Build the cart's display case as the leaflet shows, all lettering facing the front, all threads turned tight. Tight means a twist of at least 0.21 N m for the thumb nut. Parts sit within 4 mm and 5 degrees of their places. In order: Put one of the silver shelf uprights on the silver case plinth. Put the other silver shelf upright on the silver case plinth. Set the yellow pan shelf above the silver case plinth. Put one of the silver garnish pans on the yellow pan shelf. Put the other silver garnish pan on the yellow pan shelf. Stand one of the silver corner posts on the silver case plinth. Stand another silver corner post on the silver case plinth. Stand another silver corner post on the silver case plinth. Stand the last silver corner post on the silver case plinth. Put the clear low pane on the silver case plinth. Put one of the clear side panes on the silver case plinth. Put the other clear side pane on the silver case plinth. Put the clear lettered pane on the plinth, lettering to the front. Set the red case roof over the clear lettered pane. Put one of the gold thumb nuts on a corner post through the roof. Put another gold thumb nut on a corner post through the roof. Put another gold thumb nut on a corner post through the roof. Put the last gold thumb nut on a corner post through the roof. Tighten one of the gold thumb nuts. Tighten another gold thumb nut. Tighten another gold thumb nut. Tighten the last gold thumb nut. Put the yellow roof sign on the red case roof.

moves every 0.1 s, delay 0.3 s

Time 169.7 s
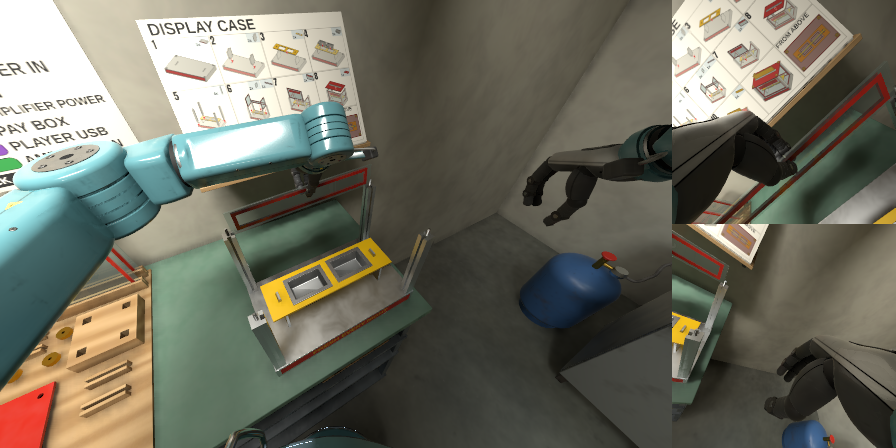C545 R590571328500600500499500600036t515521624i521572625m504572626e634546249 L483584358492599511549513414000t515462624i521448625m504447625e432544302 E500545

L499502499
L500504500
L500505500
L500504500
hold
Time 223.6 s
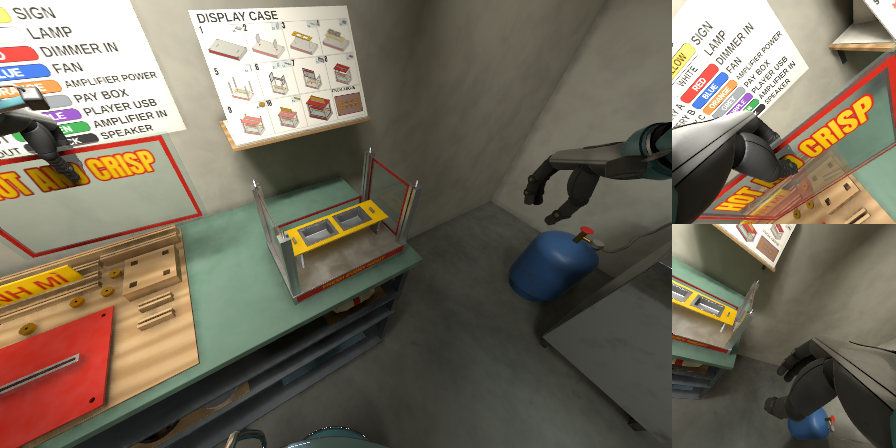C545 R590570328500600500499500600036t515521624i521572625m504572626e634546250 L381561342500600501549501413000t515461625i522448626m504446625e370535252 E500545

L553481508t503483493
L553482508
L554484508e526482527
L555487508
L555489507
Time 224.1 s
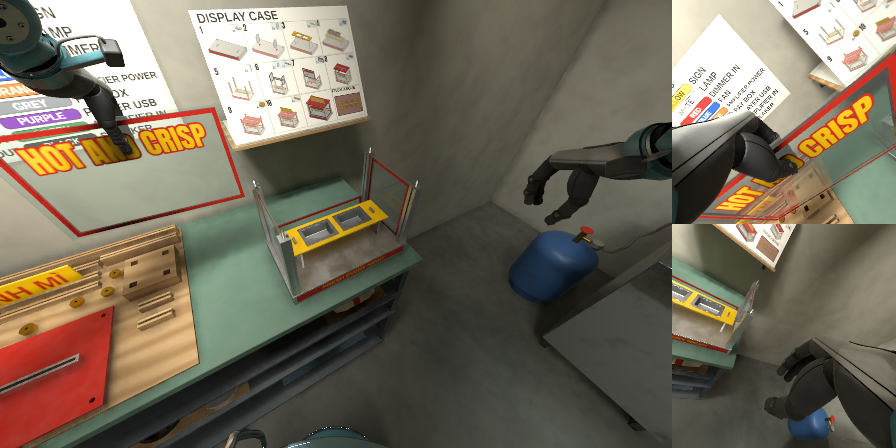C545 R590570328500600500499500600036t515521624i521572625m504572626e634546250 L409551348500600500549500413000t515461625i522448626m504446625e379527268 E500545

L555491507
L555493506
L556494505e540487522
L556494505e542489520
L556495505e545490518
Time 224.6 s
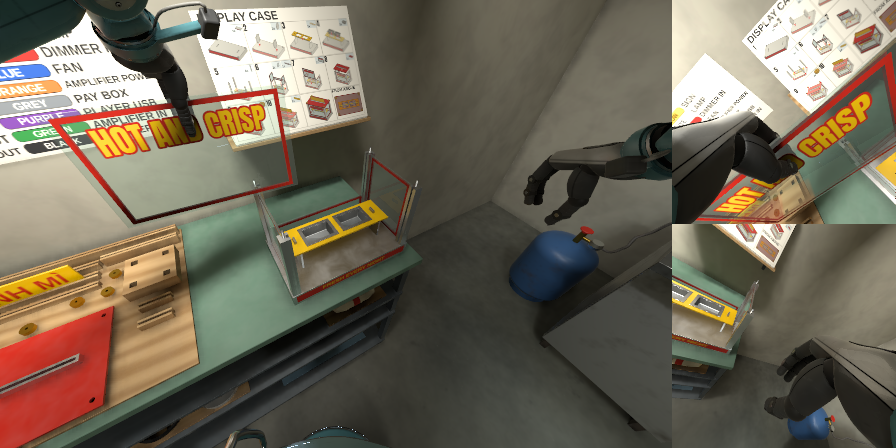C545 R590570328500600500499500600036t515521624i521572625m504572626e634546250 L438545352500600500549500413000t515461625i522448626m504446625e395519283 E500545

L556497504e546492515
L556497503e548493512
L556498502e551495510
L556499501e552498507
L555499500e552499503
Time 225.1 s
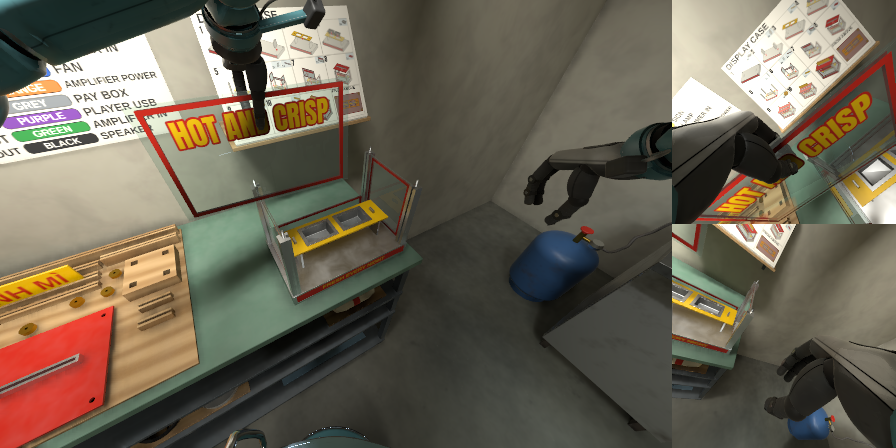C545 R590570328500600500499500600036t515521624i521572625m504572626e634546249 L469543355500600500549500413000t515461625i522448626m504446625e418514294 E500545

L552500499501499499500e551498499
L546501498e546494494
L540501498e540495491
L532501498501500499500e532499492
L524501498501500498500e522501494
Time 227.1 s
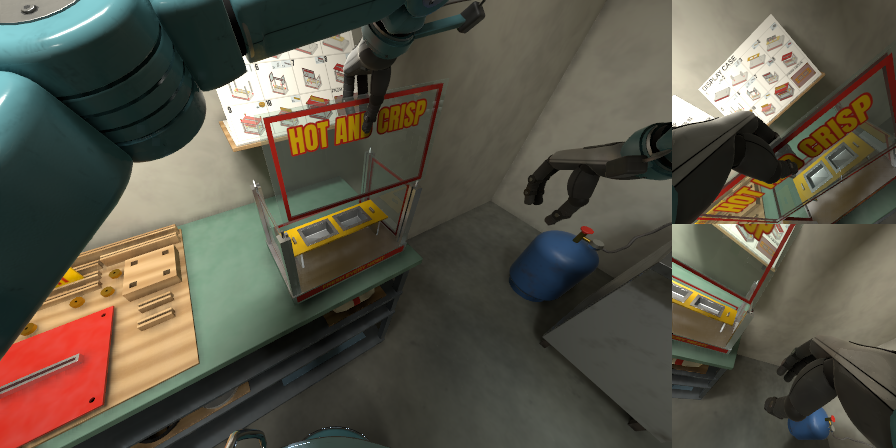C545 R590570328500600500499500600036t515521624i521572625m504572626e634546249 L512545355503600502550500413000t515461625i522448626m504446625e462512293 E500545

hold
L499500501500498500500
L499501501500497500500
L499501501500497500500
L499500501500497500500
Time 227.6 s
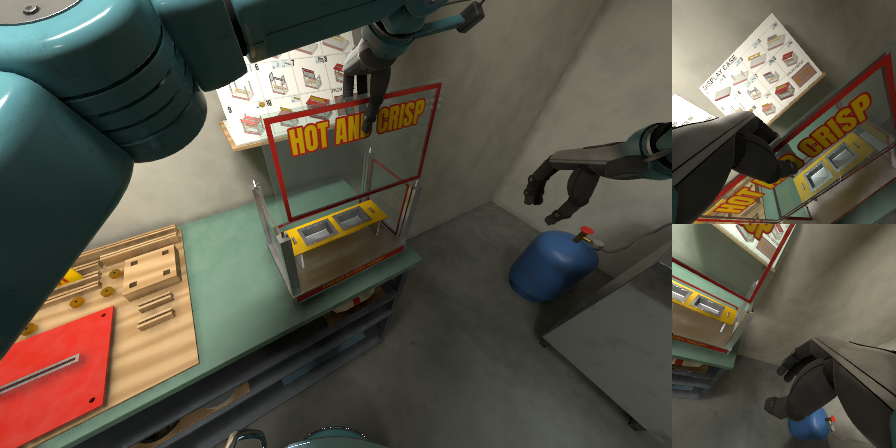C545 R590570328500600500499500600036t515521624i521572625m504572626e634546249 L512545355503600502551500414000t515461625i522448626m504446625e463512293 E500545

L499500501t504482494
L499500501500498500500
L499500501500498500500
L499500501
hold
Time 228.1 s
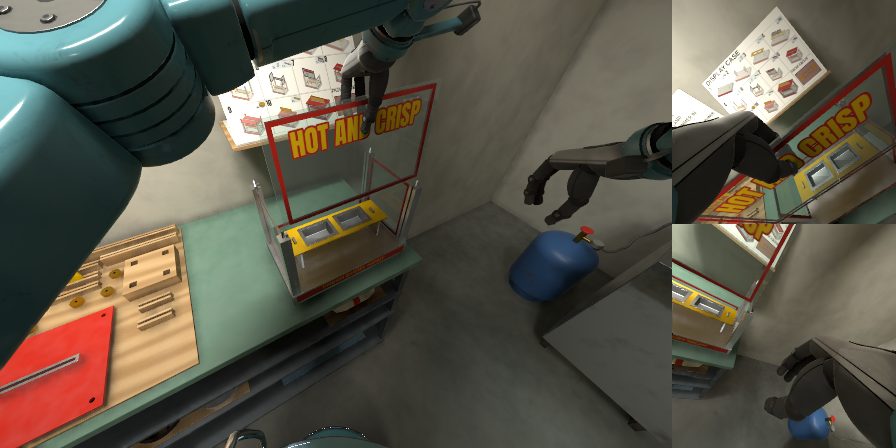C545 R590570328500600500499500600036t515521624i521572625m504572626e634546249 L511546356503600502555500416000t515461625i522448626m504446625e464513293 E500545

hold
hold
hold
hold
hold
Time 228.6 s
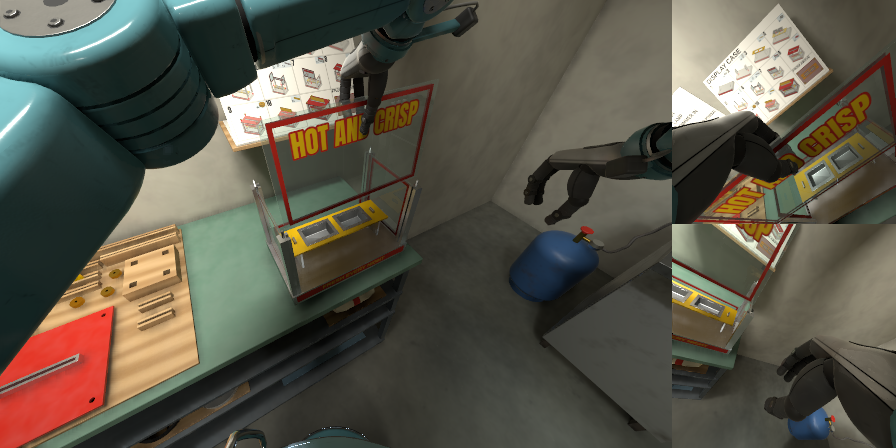C545 R590570328500600500499500600036t515521624i521572625m504572626e634546249 L511546356503600502556500417000t516461625i522448626m504446625e465513293 E500545

L500500499
L501501499
L501503500
L501504500500501500500
L500505500
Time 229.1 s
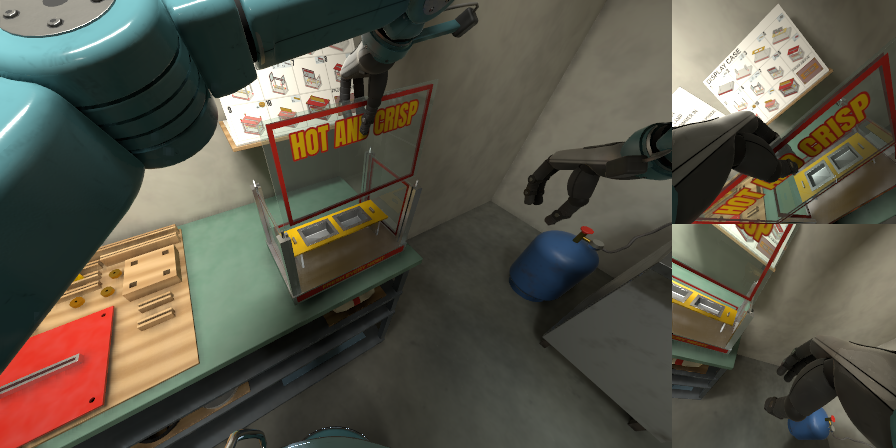C545 R590570328500600500499500600036t515521624i521572625m504572626e634546249 L511546356503600502556500417000t516461625i522448626m504447625e465513293 E500545

L500506500
L500507499
L500504499
L500501500
hold
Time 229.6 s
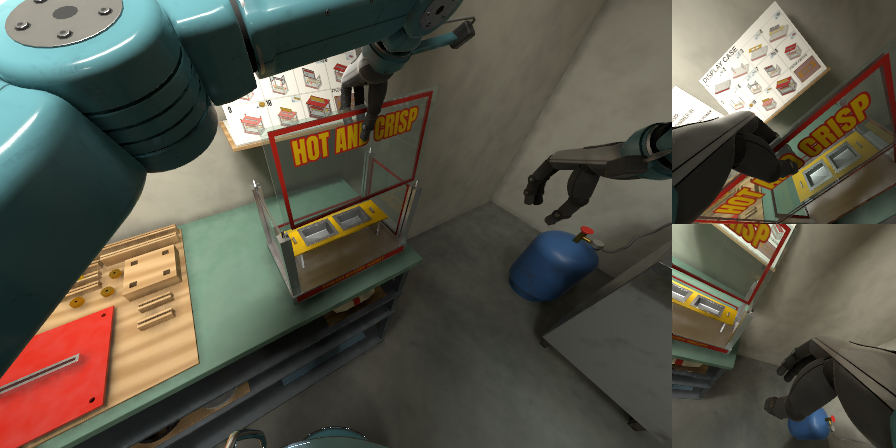C545 R590570328500600500499500600036t515521624i521572625m504572626e634546249 L511550356503600502555500417000t516461625i522448626m504446625e464515294 E500545

hold
hold
L500499500500501500500
L501500500
hold
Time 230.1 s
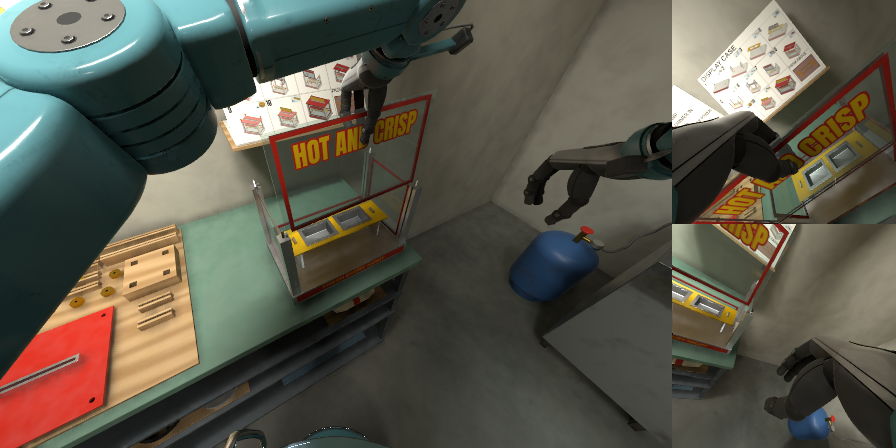C545 R590570328500600500499500600036t515521624i521572625m504572626e634546249 L511551356502600502555500417000t516461625i522448626m504447625e463515294 E500545

L501500500
L501502500500501500500
L500504499
L497505498
L496504497
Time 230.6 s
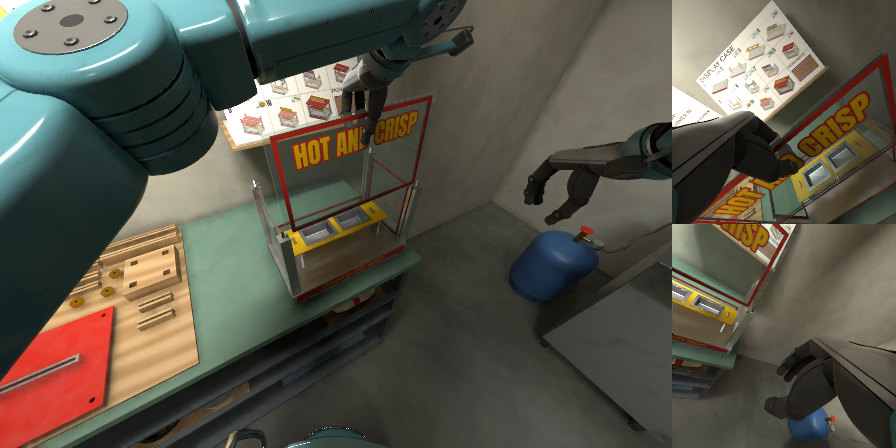C545 R590570328500600500499500600036t515521624i521572625m504572626e634546249 L512551356503600502554500416000t516461625i522448626m504447625e463516294 E500545

L497501498
hold
L500499500
hold
hold
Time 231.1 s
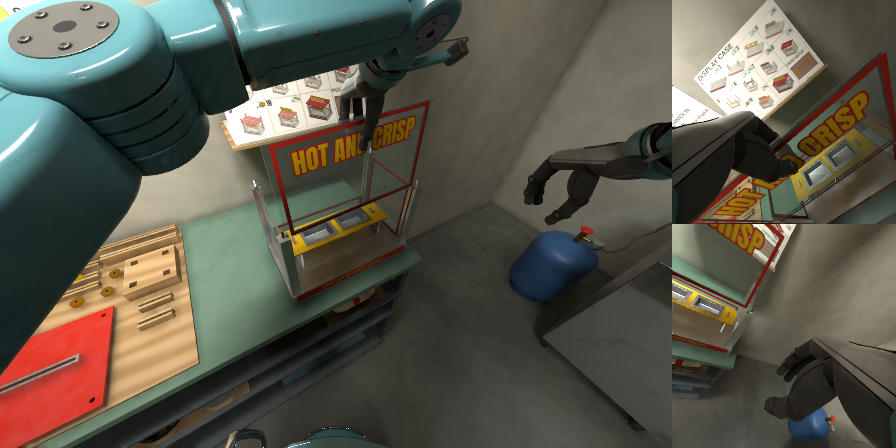C545 R590570328500600500499500600036t515521624i521572625m504572626e634546249 L511554355502600502554500416000t516461625i522448626m504447625e461516296 E500545

hold
hold
L500499499
L499499499500499500500
L499499500
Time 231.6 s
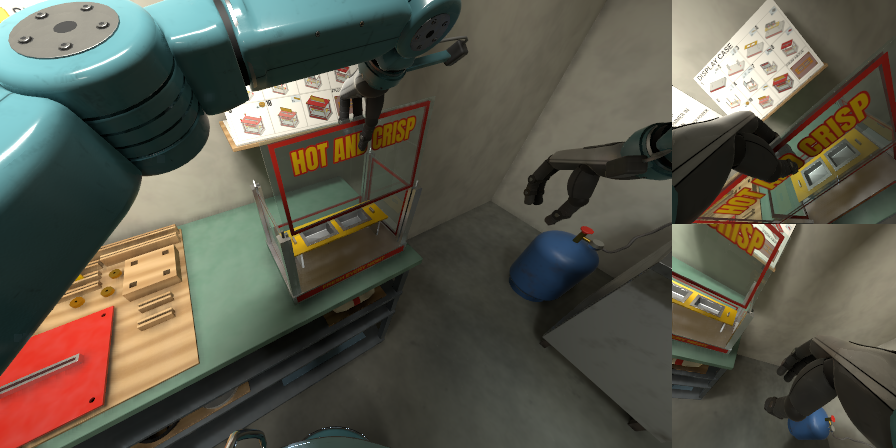C545 R590570328500600500499500600036t515521624i521572625m504572626e634546249 L511554356503600502554500416000t516461625i522448626m504446625e461516296 E500545

L500500500
L500502500t502482493i498511495
L500504499
L500505500
L500505500
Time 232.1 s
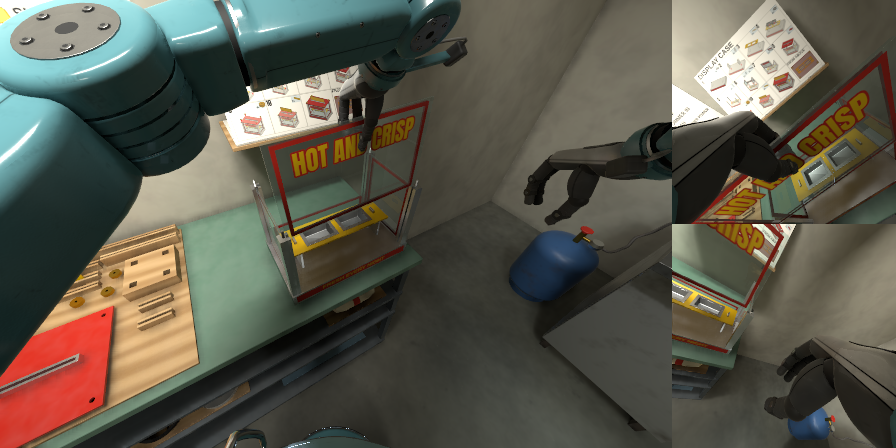C545 R590570328500600500499500600036t515521624i521572625m504572626e634546249 L511554355503600502555500416000t516461625i522448626m504447625e461517296 E500545

hold
hold
hold
hold
hold
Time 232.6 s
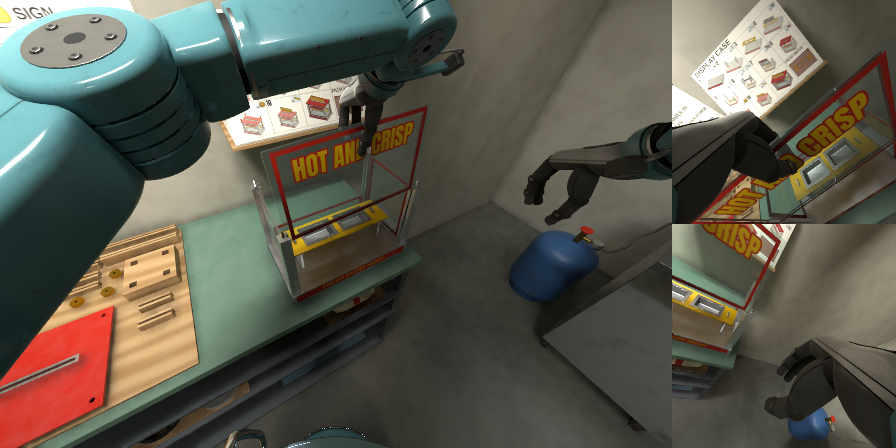C545 R590570328500600500499500600036t515521624i521572625m504572626e634546249 L511557355502600502554500416000t515461625i520448626m504446625e460518296 E500545

L501503500
L502508500499500501500
L502514499
L502519499500500501500
L501526500500500501500e499510503
L501532500
L502535500500500501500e499522505
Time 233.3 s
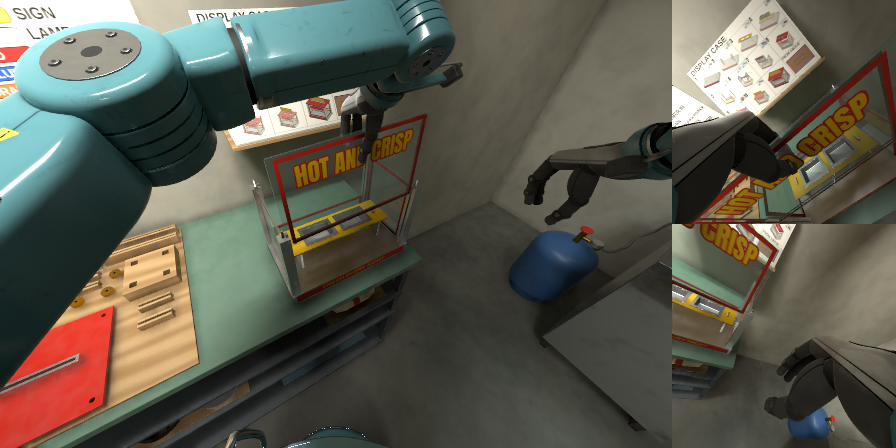C545 R590570328500600500499500600036t515521624i521572625m504572626e634546249 L511561355502600501554500416000t515461625i520448626m504446625e461520297 E500545

L502535500e501526505
L502535500500500501500e502526504
L501534499e500525503
L501535499500500501500e502525502
L501534500e504526501
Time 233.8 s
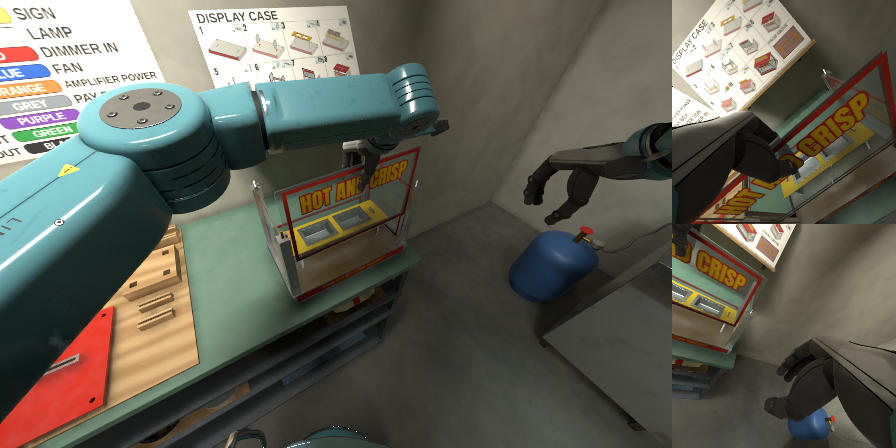C545 R590571328500600500499500600036t515521624i521572625m504572626e634546249 L512579356500600501554501416000t515461625i520448626m504446625e461530299 E500545

L502535500500500501500e505528499
L502534500500500501500e504524497
L501532499i500511496e506521498
L501528500t502487495i500508497m500504497e505521497
L501517500t501496499i500503499m500502499e504515498
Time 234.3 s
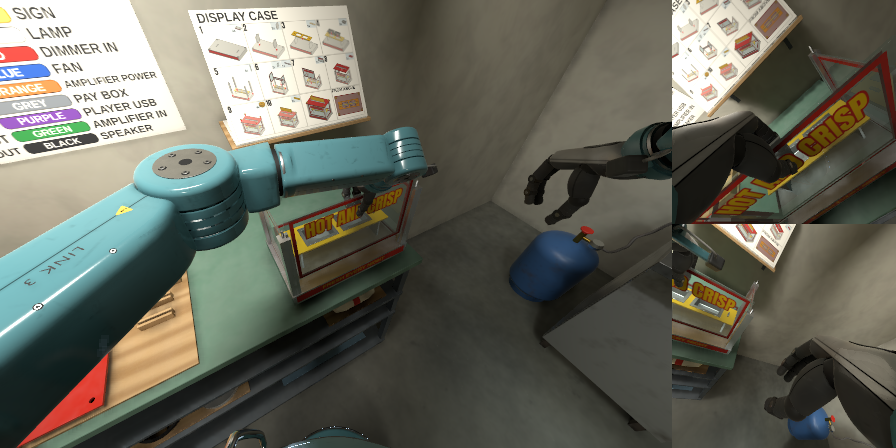C545 R590570328500600500499500600036t515521624i521572625m504572626e634546249 L513599356498600501554502416000t515461625i520448626m504446625e462544300 E500545

Lt500501500i499500500m500499500
Lt500501500i499499500
Lt500502500i499498500m500498500
Lt500502500i500498500m500498500
Lt500505500i500493499m500494500
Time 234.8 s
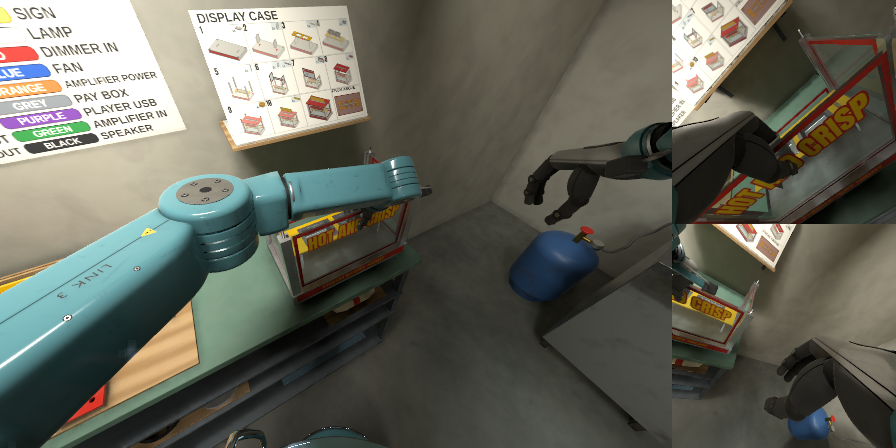C545 R590570328500600500499500600036t515521624i521572625m504572626e634546250 L513608356498600501554502416002t515462625i520446626m504445625e464552299 E500545

Li501492499m500494500
Li501494500m500496500
hold
L500498500i501500500
L500484500
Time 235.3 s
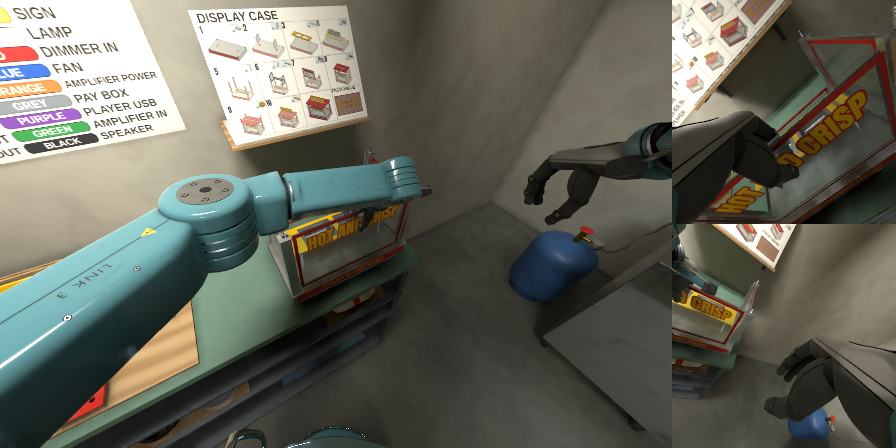C545 R590570328500600500499500600036t515521624i521572625m504572626e634546250 L513608356497600501554502416013t514467625i520439625m504439625e464552299 E500545

L500468500
L501459499
L499458498t501502500i500498500m500498500
L485464497499501500500t501507500i500493500m500493500
L469471494499503500500t500513500i500487500m500487500e459479509
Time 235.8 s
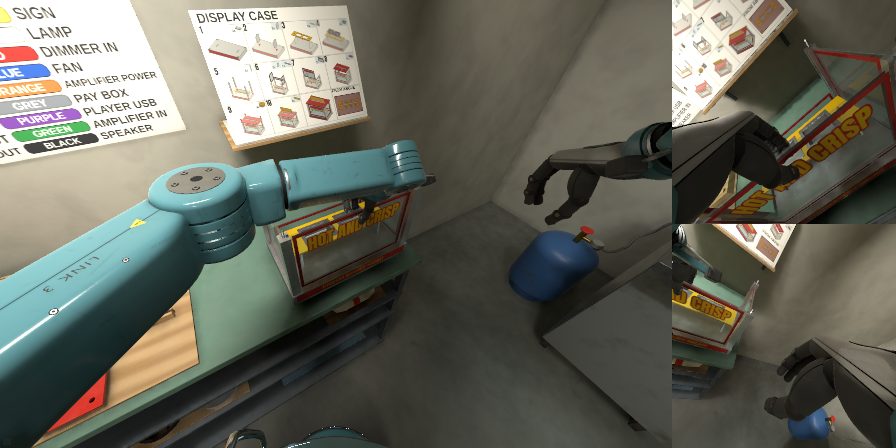C545 R590570328500600500499500600036t515521624i521572625m504572626e634546250 L513599356498600501554502416014t515468625i521439625m504439625e463549299 E500545

L456482492499503500500e445479508
L449491490499503500500e442487505
L447499489499503500500e439496500
L446502489
L446506488499502500500
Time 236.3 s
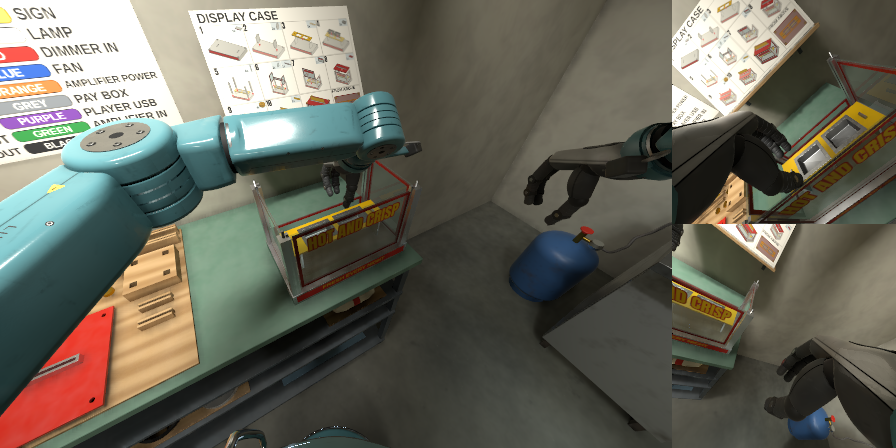C545 R590570328500600500499500600036t515521624i521572625m504572626e634546250 L499584352498600501551502414038t515479625i521427625m504427625e449538302 E500545

L447509487499502500500
L448512486499502500500
L450515485499502500500e449505479
L451518485499502500500
L453520484500502500500
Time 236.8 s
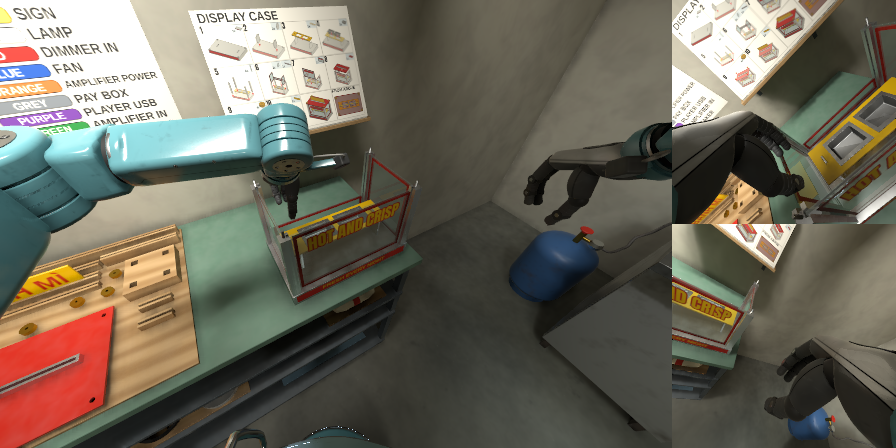C545 R590571328500600500499500600036t515521624i521572625m504572626e634546249 L471586346499600501547501412040t514481625i521425625m504425625e417539299 E500545

L454524482500502500500
L455526481
L457527481499501500500
L458527481499502500500
L458528481500502500500
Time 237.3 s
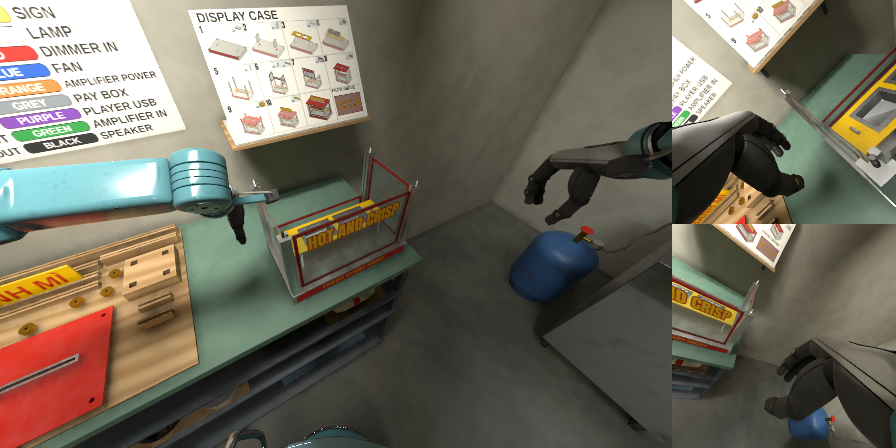C545 R590570328500600500499500600036t515521624i521572625m504572626e634546250 L445597336499600501544501410041t514481625i521425625m504425625e392543285 E500545

L459528480500502501500
L465524482
L473518486500501500500
L485510492
hold
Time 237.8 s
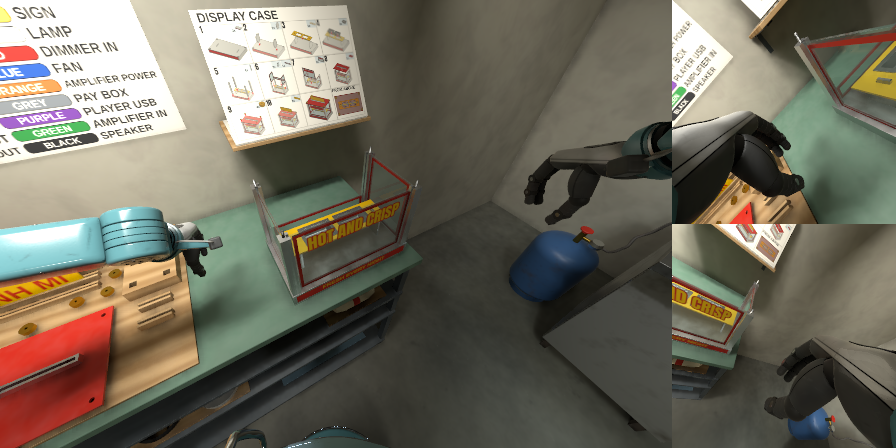C545 R590570328500600500499500600036t515521624i521572625m504572626e634546250 L423612326498600500541501409041t514481625i521425625m504425625e375549264 E500545

L499501500
hold
L500500500 B501500501
B508496510
B520489527
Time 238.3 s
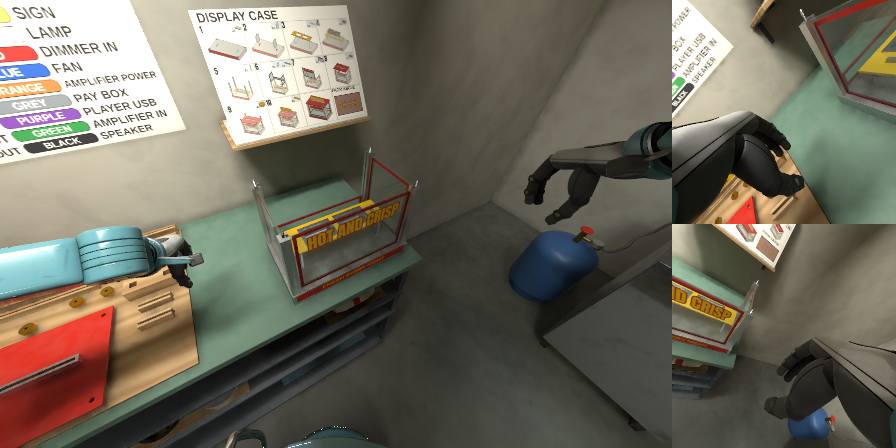C545 R590570328500600500499500600036t515521624i521572625m504572626e634546250 L417615323499600500540501408041t514481625i521425625m504425625e371549256 E500545

B533483544
B542479555
B545477558
B542479555
B534483545
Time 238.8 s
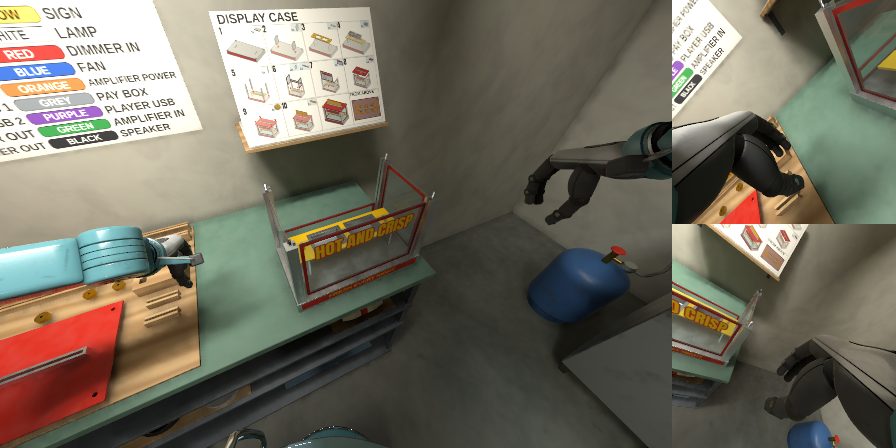C545 R590570328500600500499500600036t515521624i521572625m504572626e633546245 L418615323498600501540501408041t514481625i521425625m504425625e371549257 E500545

B522489529
hold
hold
hold
L500500500
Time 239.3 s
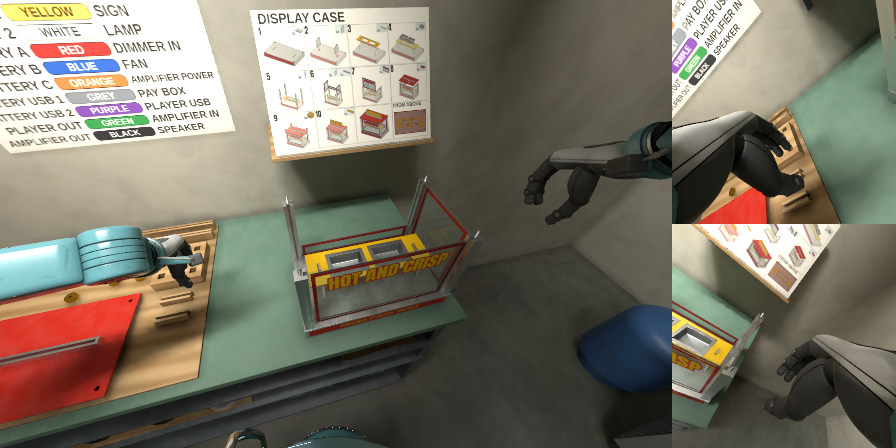C545 R590571328500600499499501600036t515521624i521572625m504572626e634546248 L417616322498600500540501408041t514481625i521425625m504425625e371549255 E500545

hold
hold
hold
hold
hold
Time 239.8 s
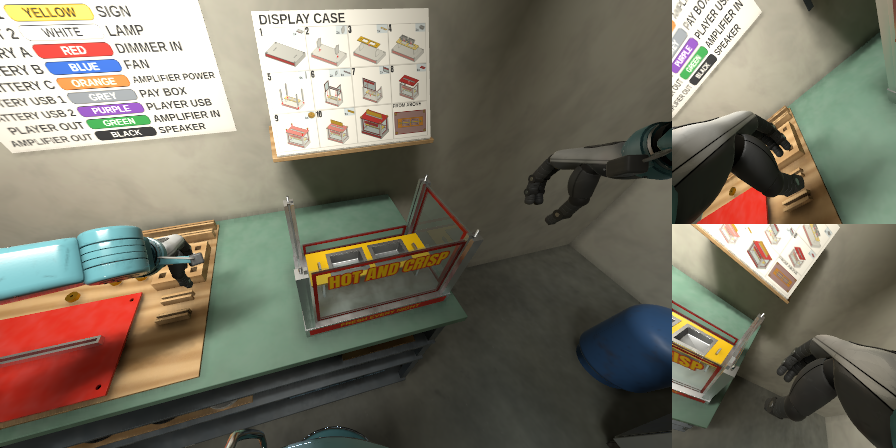C545 R590570328500600500499500600036t515521624i521572625m504572626e634546249 L418615323499600500540501408041t514481625i521425625m504425625e371549256 E500545

hold
Le500503499
Le500509497
Le500515495
Le500516494
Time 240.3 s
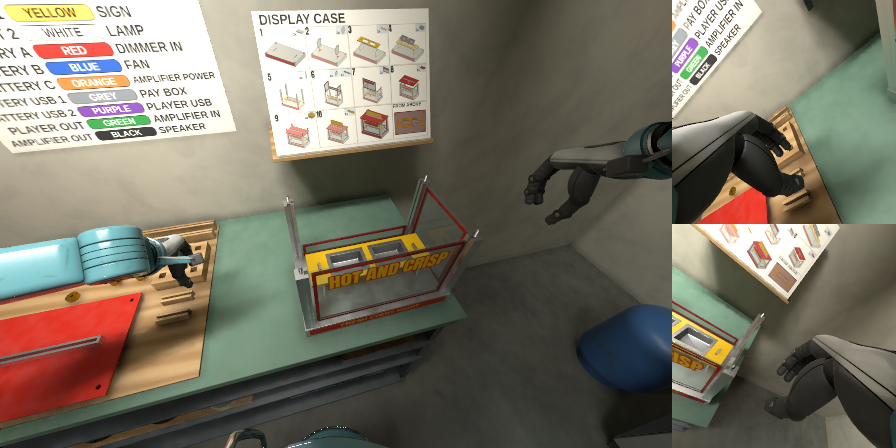C545 R590570328500600500499500600036t515521624i521572625m504572626e634546249 L418615323499600500540501408041t514481625i521425625m504425625e371549256 E500545

Le501516494
Le502516495
Le502517495
Le503518495
Le504519494
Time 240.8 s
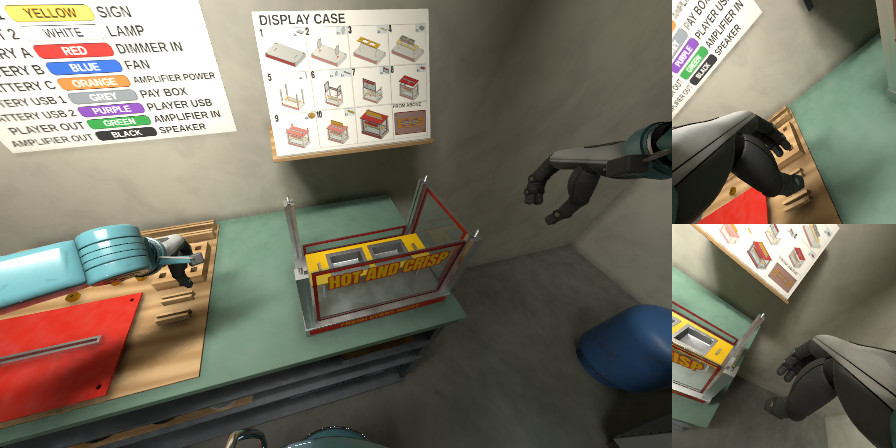C545 R590570328500600500499500600036t515521624i521572625m504572626e634546250 L418615323499600500540501408041t514481625i521425625m504425625e372556254 E500545

Le505520494
Le506522494
Le507524493
Le509525493
L501500500e511527493
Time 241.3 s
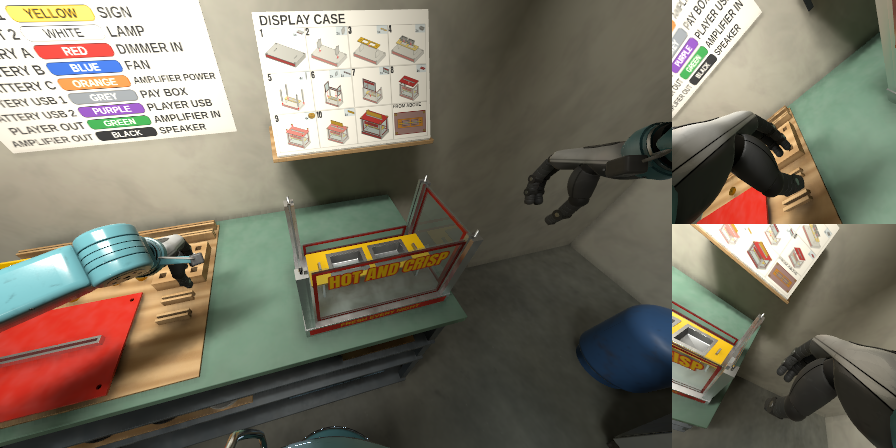C545 R590570328500600500499500600036t515521624i521572625m504572626e634546250 L418616323499600500540501408041t514481625i521425625m504425625e373566251 E500545

Le515530493
Le518532493
Le519530494
hold
Le505507499
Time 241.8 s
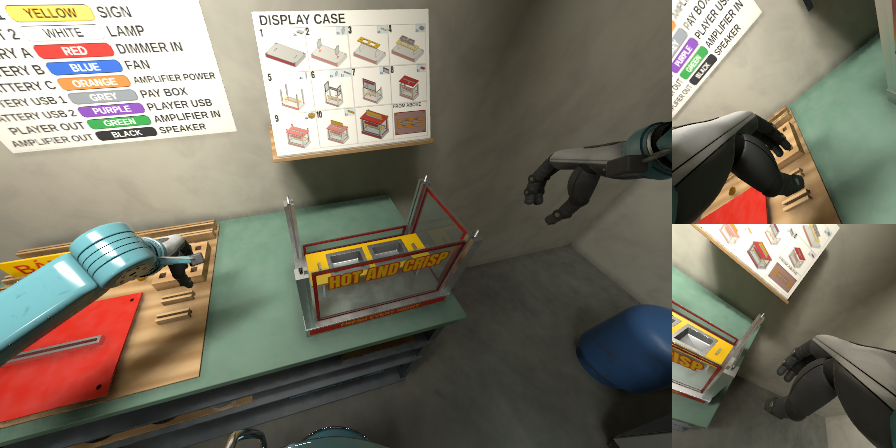C545 R590570328500600500499500600036t515521624i521572625m504572626e634546250 L418615323499600500540501408041t514481625i521425625m504425625e379580247 E500545

hold
L500500500
hold
L494502501499500500500
L478506502497501500500
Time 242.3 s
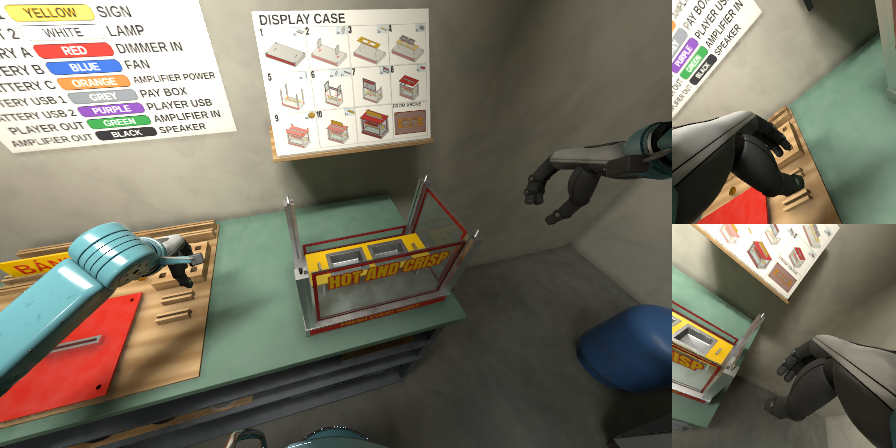C545 R590570328500600500499500600036t515521624i521572625m504572626e634546250 L418615323499600500540501408041t514481625i521425625m504425625e384588245 E500545

L463511502496502499500
L453514502496502499500
L449515501496502499500
L448515500496503499500
L449515498496503499500
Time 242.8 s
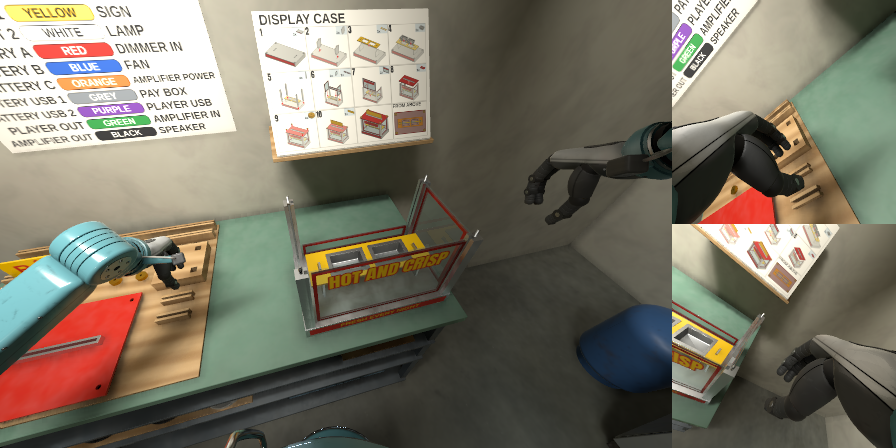C545 R590570328500600500499500600036t515521624i521572625m504572626e634546250 L407619323499600496538496408041t514481625i521425625m504425625e380585241 E500545

L449515495497503499500
L449515492498503499500
L449515490499502499500
L450515488500502499500
L450514485500503499500
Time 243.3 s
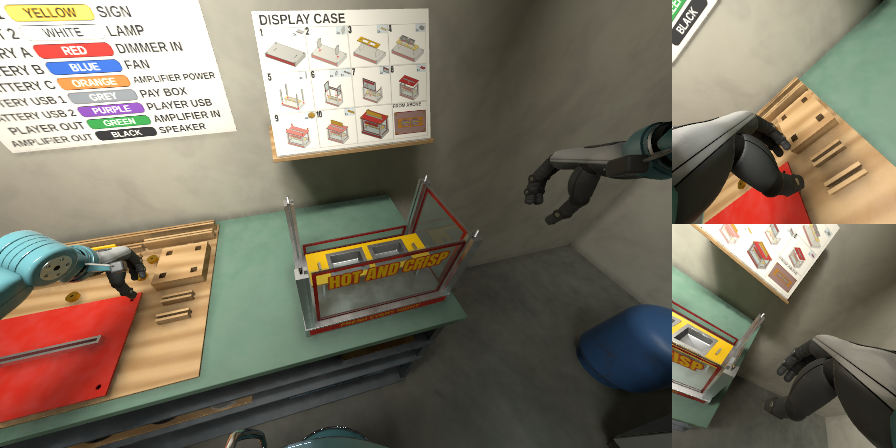C545 R590570328500600500499500600036t515521624i521572625m504572626e634546249 L379627321501599489533489406041t514481625i521425625m504425625e373574233 E500545

L451514482501503500500
L452513479502502500500
L454513476502502500500
L455512473503502501500
L456512470504502501500
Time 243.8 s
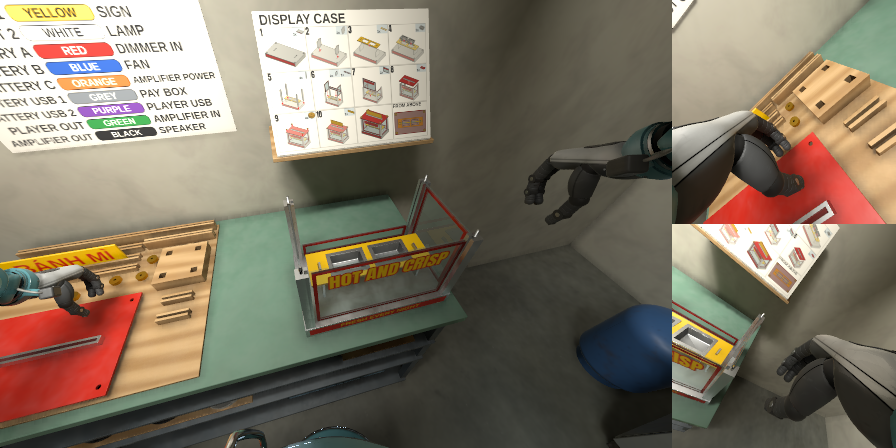C545 R590570328500600500499500600036t515521624i521572625m504572626e634546250 L353635313503599489528489405041t514481625i521425625m504425625e370568227 E500545

L458511467504501501500
L462510468504501502500
L469508472504501502500
L478505479503501502500
L490503489
